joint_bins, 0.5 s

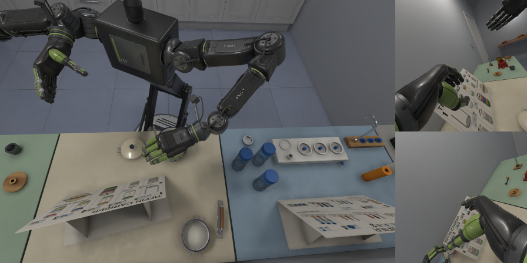R joints 108 33 -67 134 -128 87 -13, 411 23 1332, 44 87 -23, 85 -49 -18, 96, tips 15 -12 123, 21 106 124, 4 106 125, -13 107 122, -28 104 102. L joints 11 116 -23 119 26 26 88, 429 281 1172, 33 -54 -77, -69 42 -59, 40, tips 15 -19 124, 21 -74 125, 4 -74 125, -13 -75 122, -28 -77 109. Torso joints 463. Base. Camera 626 474 1764, -47 -13 -87, -38 92 7

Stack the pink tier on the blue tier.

128 130 129 130 129 128 128 255 128 128 128 128 128 128 128 128 128 128 128 128 128 128 128 130 129 127 130 129 126 128 105 128 128 128 128 128 128 128 128 128 128 128 128 128 128 128 128 142 161 105
